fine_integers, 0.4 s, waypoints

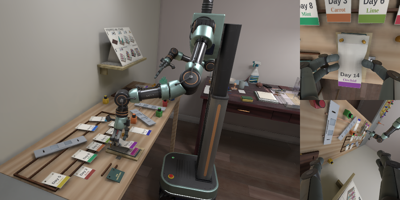R 330 -74 252, 36 79 -50, -35 61 72, 126, tips 0 -75 146, 12 74 147, -12 74 147. L 413 579 44, 1 10 -100, -19 -98 -10, 48, tips 0 34 131, 12 -31 130, -12 -31 130. Base. Camera 157 1341 615, 15 -91 -39, -98 -18 5
32994,-7389,25177,-2068,23516,11948,12610,0,-7492,14557,1151,7371,14671,-1151,7371,14671,41259,57895,4416,-30275,2961,39,4805,0,3437,13144,1152,-3074,13033,-1151,-3081,13027,0,0,0

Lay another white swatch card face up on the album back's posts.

33067,-7410,25147,-2069,23519,11943,12610,0,-7487,14560,1151,7360,14675,-1151,7360,14675,41341,57849,2950,-30274,2955,47,4533,0,3298,13179,1151,-2968,13030,-1152,-3004,13037,3,4,1
